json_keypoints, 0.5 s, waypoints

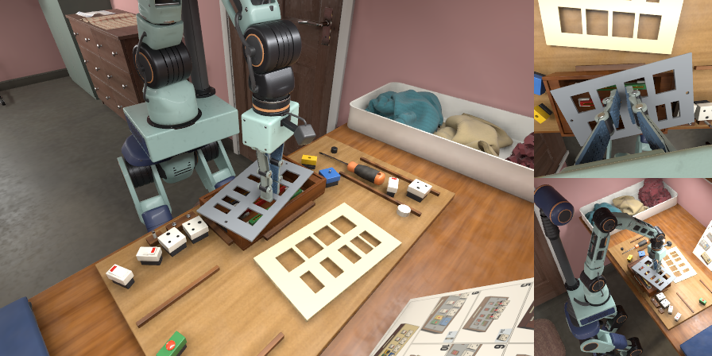R 418 49 883, -2 0 -100, 35 -93 -1, 13. Base. Camera 802 -225 1278, -65 45 -61, 58 82 -1
{"arm": {"points": [420.6, 49.3, 1003.4, 411.9, 64.6, 883.5, 423.5, 33.9, 883.3]}, "base": [0.0, 0.0, 0.000]}

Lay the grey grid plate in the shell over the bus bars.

{"arm": {"points": [398.6, 72.4, 994.2, 392.9, 83.9, 874.5, 395.6, 64.1, 874.2]}, "base": [-0.1, -0.2, 0.000]}
